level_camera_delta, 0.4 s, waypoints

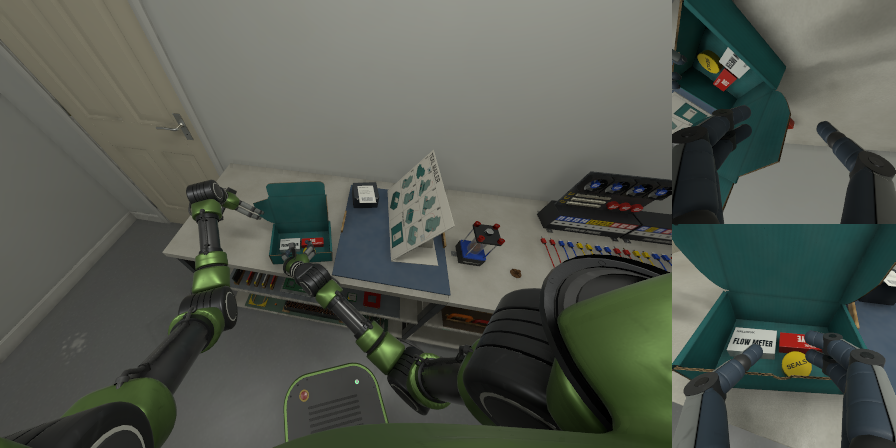R -140 741 463, -5 47 88, 97 -17 14, 46, tips 0 -33 146, 12 31 147, -12 31 146. L -330 673 593, 50 82 28, -71 21 67, 72, tips 0 46 146, 12 -44 147, -12 -44 147. Base. Head -12 52. Camera 843, 0 79 61, 100 0 0

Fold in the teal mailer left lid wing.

R500505501500500500501t500500500i500500500m500500500 L512501500500500500501t500500500i500500500m500500500 B500500500 E501500
